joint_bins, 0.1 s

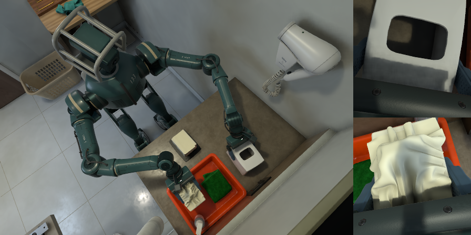R joints 97 17 -92 73 -126 70 67, 684 -71 151, 72 -5 -69, -7 -100 0, 80. L joints 95 37 -98 65 -97 53 23, 703 256 85, 57 -10 -81, -17 -99 0, 110. Torso joints 273. Base. Camera 701 -39 1047, -35 16 -92, 64 76 -11

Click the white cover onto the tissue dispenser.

128 128 128 128 128 128 128 179 128 128 128 128 127 128 128 209 128 128 128 128
